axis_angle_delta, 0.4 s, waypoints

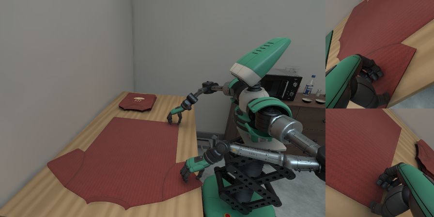R 510 -122 816, 1 -1 -100, 100 0 1, 37, tips 15 21 124, 21 73 125, 4 73 125, -12 72 122, -27 74 109. L 395 366 816, -1 -1 -100, -100 -1 1, 36, tips 15 -22 125, 21 -73 125, 4 -73 125, -12 -71 122, -27 -73 109. Base. Camera 481 982 1434, 10 -90 -42, -99 -13 4

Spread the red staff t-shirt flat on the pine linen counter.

right position: 0.3 0.0 -0.4; rotation: -0.14 0.99 -0.05 0.4; gripper: 0.0; thumb: 0.4 3.7 -1.3; index: -0.1 -2.2 -0.6; middle: 0.0 -1.3 -0.2; ring: 0.0 -0.7 0.0; little: 0.0 -0.7 0.0
left position: 0.3 0.0 -0.4; rotation: -0.26 0.97 0.05 0.3; gripper: 0.0; thumb: 0.4 -3.6 -1.3; index: -0.1 2.1 -0.5; middle: 0.0 1.2 -0.3; ring: 0.0 0.6 0.0; little: 0.0 0.7 0.0
base: 0.0 0.0 0.0
